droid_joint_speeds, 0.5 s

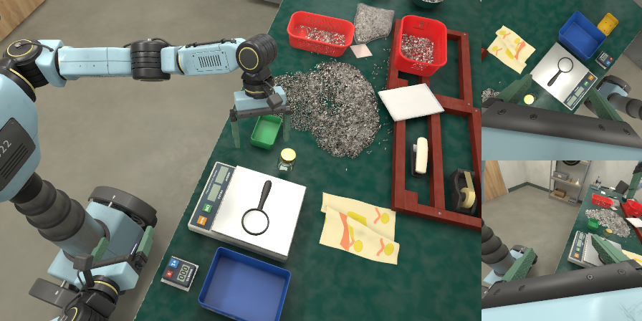R joints 54 30 -31 92 -68 88 -76, 447 -77 322, -22 88 -42, 84 39 38, 110. L joints 92 19 -41 35 67 -100 -51, 654 246 370, 24 -36 -90, -88 -46 -4, 110. Torso joints 271. Camera 747 -222 1053, -15 49 -86, 94 33 2

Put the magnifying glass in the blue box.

[0.00, 0.00, 0.00, 0.00, 0.00, 0.00, 0.01, 0.00, 0.01, 0.01, -0.04, 0.00, 0.04, 0.01, 0.01, 0.00, -0.039]
